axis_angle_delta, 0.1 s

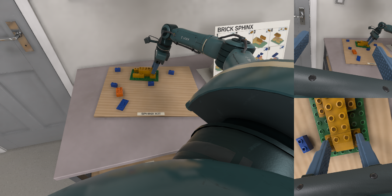R 519 -520 57, 22 21 -95, 67 -74 0, 43. L 310 242 435, 65 -76 -7, -76 -65 -5, 110. Base. Head -44 47. Camera 87 -55 494, 50 -47 -73, -69 -72 0

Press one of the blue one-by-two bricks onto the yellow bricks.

right position: 0.0 0.0 2.5; rotation: 0.47 -0.59 0.66 0.7
left position: 0.0 0.0 0.0
base: 0.0 0.0 0.0
head: 0.1 0.0
